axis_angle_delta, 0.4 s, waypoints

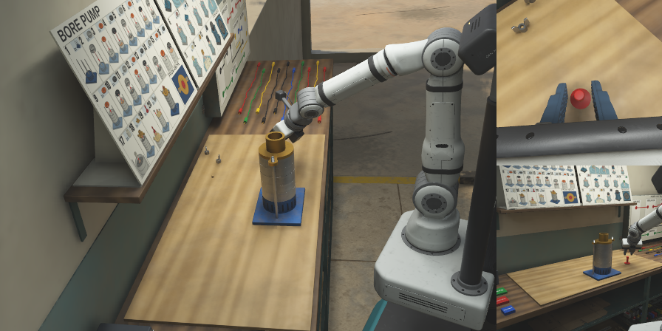R 545 26 79, 62 -14 -77, -23 -97 0, 31. Base. Camera -178 1280 871, 48 -71 -51, -86 -51 -9

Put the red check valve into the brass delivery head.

position: 0.2 0.1 -2.1; rotation: -0.17 -0.60 0.78 0.4
base: 0.0 0.0 0.0
